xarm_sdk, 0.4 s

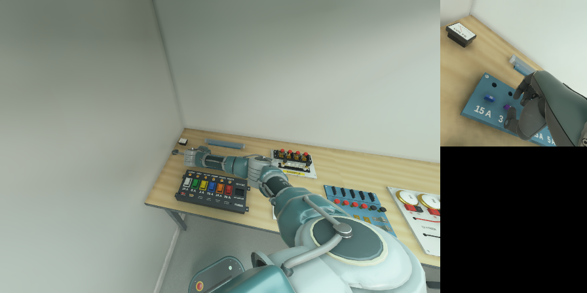R 650 -153 35, 10 -7 -99, 75 -65 13, 7, tips 18 31 106, 18 63 108, 6 43 74, -10 40 66, -21 39 59. Base. Camera 126 -35 750, 60 -27 -75, -41 -91 0
arm.set_servo_cartesian([650.0, -152.8, 34.8, 172.8, -0.7, 49.3])
arm.set_gripper_position(65)
arm.move_thumb(17.6, 30.8, 106.4)
arm.move_index(17.7, 63.4, 108.1)
arm.move_middle(5.9, 43.1, 73.5)
arm.move_ring(-9.6, 39.8, 65.9)
arm.move_little(-20.9, 39.4, 59.4)
base.move(0.0, 0.0, 0.0)

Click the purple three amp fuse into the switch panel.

arm.set_servo_cartesian([649.0, -151.9, 28.3, 172.7, -0.3, 48.8])
arm.set_gripper_position(71)
arm.move_thumb(17.6, 30.8, 106.3)
arm.move_index(18.4, 63.0, 107.6)
arm.move_middle(5.8, 43.3, 73.9)
arm.move_little(-20.7, 39.5, 59.5)
base.move(0.0, 0.1, 0.0)
